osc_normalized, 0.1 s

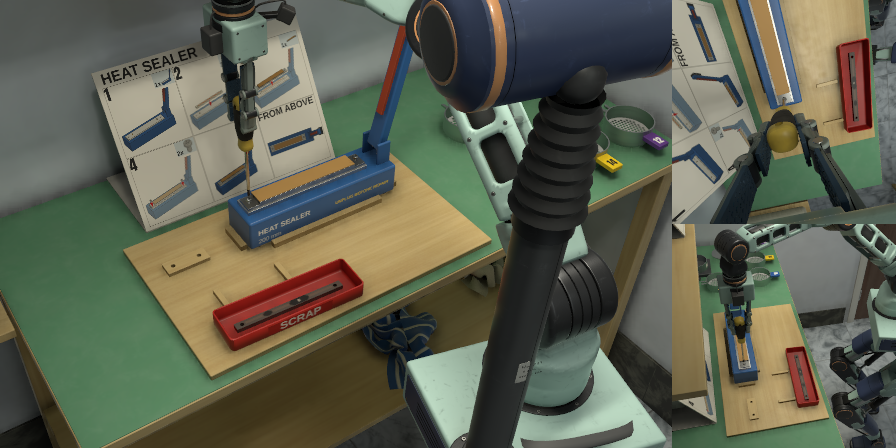R 564 273 1028, 0 -1 -100, -96 -27 0, 31. Camera -561 508 1806, 70 -25 -66, -32 -95 2

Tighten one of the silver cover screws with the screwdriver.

[-0.006, 0.001, 0.000, 0.002, 0.000, 0.343, 1.00]
